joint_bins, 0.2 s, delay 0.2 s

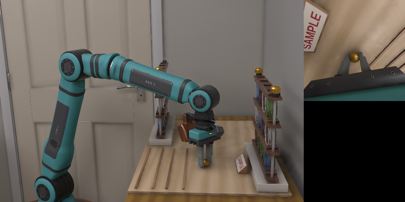R joints 11 14 90 0 76 -159, 783 -143 29, 0 0 -100, -53 -85 0, 28. Camera 1047 -1423 560, -32 92 -23, 95 33 -3

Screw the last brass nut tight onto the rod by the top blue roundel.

118 121 124 128 139 132 0
